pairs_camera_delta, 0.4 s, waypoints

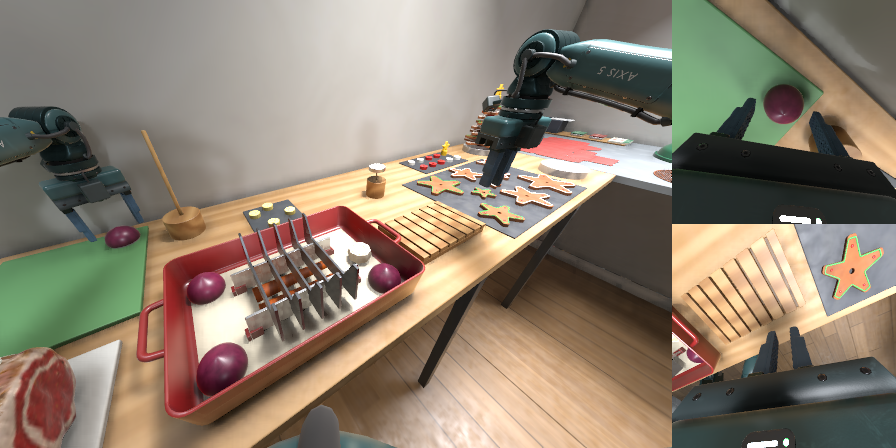R 326 -93 471, -1 82 57, 95 -17 26, 18. L -496 4 503, 0 83 56, 57 -47 68, 76. Base. Head -3 34. Camera 339, 0 -83 -56

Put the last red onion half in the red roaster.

R: position x=+0 y=+0 z=+0 rotation rx=-0.1 ry=+0.0 rz=+0.0 | L: position x=+0 y=+12 z=+8 | base forward=+0 left=+0 turn_left=+0.0
